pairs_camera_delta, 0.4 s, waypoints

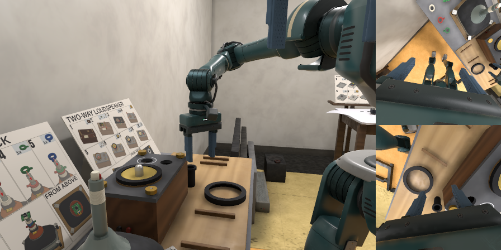R 37 85 759, 2 97 22, -86 12 -49, 64. L 131 -93 271, 1 97 23, -38 -21 90, 110. Base. Camera 417, -1 -97 -23

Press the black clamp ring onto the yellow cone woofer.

R: position x=+66 y=+51 z=+50 rotation rx=+0.0 ry=-0.9 rz=-0.2 | L: position x=+0 y=+0 z=+0 | base forward=+0 left=+0 turn_left=+0.0
